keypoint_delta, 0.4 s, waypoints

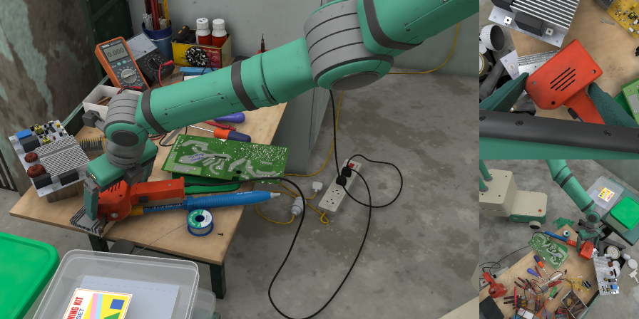R -276 769 773, -28 92 26, 69 1 72, 118. Camera 817, -1 65 76, 100 2 0

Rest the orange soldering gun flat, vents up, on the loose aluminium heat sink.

R483501498506500509492500495
